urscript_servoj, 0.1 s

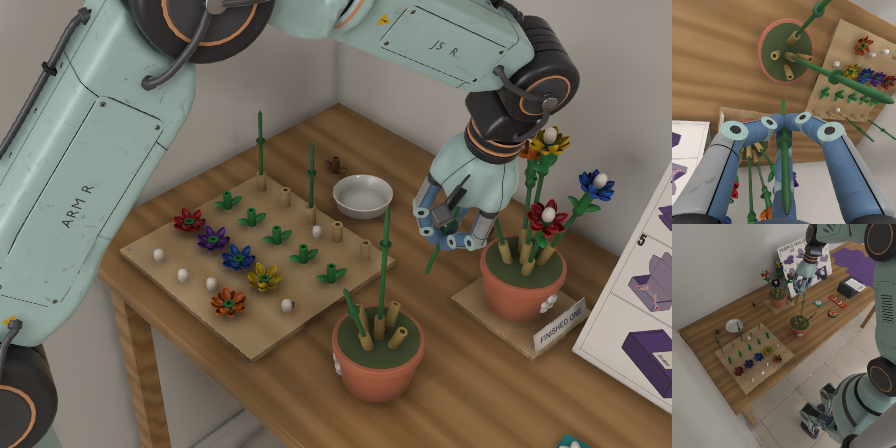R joints 19 22 91 19 67 -102, 472 -101 1007, -3 27 -96, 27 93 25, 0, tips 0 -7 146, 7 4 146, -8 5 146. Torso joints 248. Base. Camera -164 -546 1658, 55 54 -64, 71 -71 2
servoj([0.3377, 0.3792, 1.5847, 0.3273, 1.1657, -1.7857])
rq_move(255)
set_thumb([0.000, -0.007, 0.146])
set_index([0.007, 0.004, 0.146])
set_middle([-0.008, 0.005, 0.146])
set_torso([0.248])
set_base([0.000, 0.000, 0.0000])

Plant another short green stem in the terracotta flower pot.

servoj([0.4265, 0.3513, 1.6497, 0.3640, 1.1906, -1.8984])
set_thumb([0.000, 0.004, 0.140])
set_index([-0.010, -0.006, 0.135])
set_middle([0.008, -0.005, 0.136])
